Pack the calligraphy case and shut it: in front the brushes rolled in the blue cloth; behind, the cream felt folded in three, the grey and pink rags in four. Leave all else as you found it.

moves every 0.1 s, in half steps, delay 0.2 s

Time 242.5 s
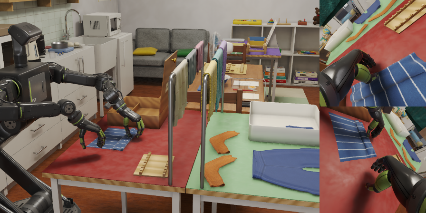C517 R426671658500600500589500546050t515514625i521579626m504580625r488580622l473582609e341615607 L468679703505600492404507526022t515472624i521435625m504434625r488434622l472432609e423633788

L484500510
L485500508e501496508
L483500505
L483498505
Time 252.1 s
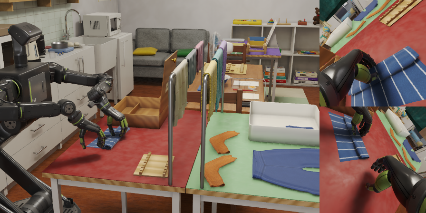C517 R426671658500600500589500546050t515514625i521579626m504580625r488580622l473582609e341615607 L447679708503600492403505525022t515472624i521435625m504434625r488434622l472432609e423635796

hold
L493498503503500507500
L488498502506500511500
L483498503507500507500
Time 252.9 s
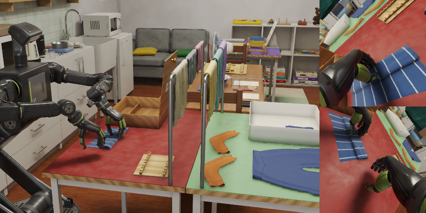C517 R426671658500600500589500546050t515514625i521579626m504580625r488580622l473582609e341615607 L443679709498600497403499525021t515471624i521435625m504435625r488434622l472432609e423634794

L481502507
L483502507i500499501e500496500
L485500506m500499500
L485498506
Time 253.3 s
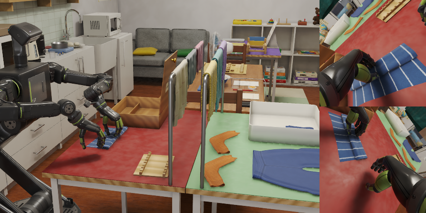C517 R426671658500600500589500546050t515514625i521579626m504580625r488580622l473582609e341615607 L439679710498600497403499525021t515471624i521435625m504436625r488434622l472432609e423634794

L483498505
L483498505
L483498505
L483498505i500500499
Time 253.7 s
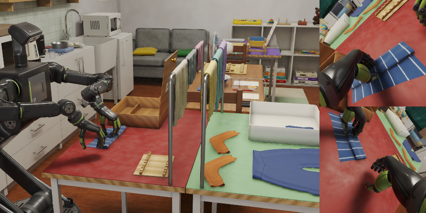C517 R426671658500600500589500546050t515514625i521579626m504580625r488580622l473582609e341615607 L437679711498600497403499525022t515471624i521435626m504435625r488434622l472432609e423634795

L483498505
L483498505
L483498507
L481500507
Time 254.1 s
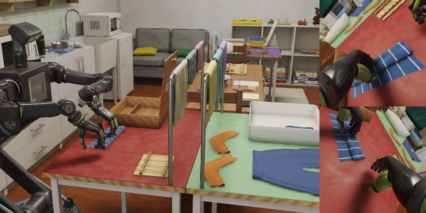C517 R426671658500600500589500546050t515514625i521579626m504580625r488580622l473582609e341615607 L433679711498600497403499525022t515471624i521435625m504434625r488434622l472432609e423635795

L483500505
L489500502
hold
Li500500501
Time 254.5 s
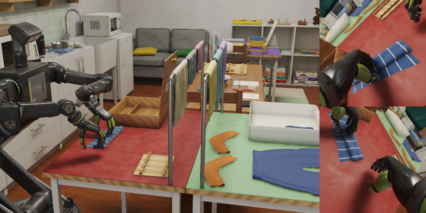C517 R426671658500600500589500546050t515514625i521579626m504580625r488580622l473582609e341615607 L430679712498600497403499525022t515471624i521435625m504435625r488434622l472432609e423635795

hold
hold
hold
Li501498500
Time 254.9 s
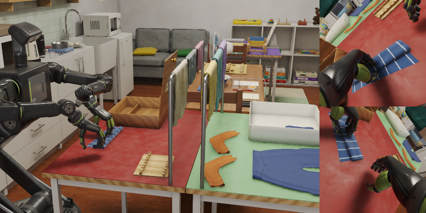C517 R426671658500600500589500546050t515514625i521579626m504580625r488580622l473582609e341615607 L429679712498600497403499525021t515471624i521436625m504435625r488434622l472432609e423635795

L500496502496500497500
L501486504491500491500
L503478505490500488500
L506478503493500491500
